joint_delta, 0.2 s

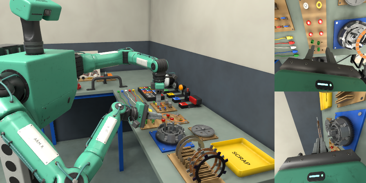R joints 50 13 -75 112 -11 -64 149, 579 145 150, 83 51 -23, -16 -19 -97, 1. L joints 91 63 -91 110 91 -90 63, 542 341 145, 0 0 -100, 27 -96 0, 40. Torso joints 640. Base. Camera 714 -750 585, -25 91 -33, 97 26 0

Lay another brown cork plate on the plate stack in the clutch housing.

R423475529476442528505499 L500499500500499500501500 B500500500
